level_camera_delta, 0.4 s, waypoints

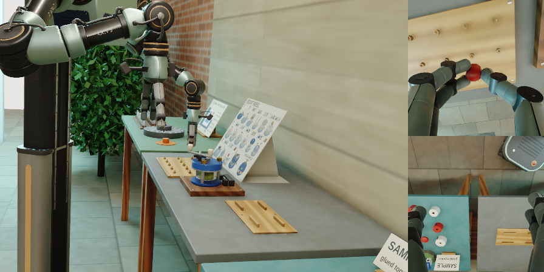R -106 169 1136, 3 100 0, -30 1 95, 126, tips 0 -75 146, 12 74 147, -12 74 147. L -26 391 2004, 0 100 1, 0 1 -100, 11, tips 0 14 145, 12 -15 147, -12 -14 146. Base. Camera 519, 1 18 98, 100 -7 0

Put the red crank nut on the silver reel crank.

R500500500500500500500t500500500i500500500m500500500 L520444353499494500489t500493498i500505498m500504499
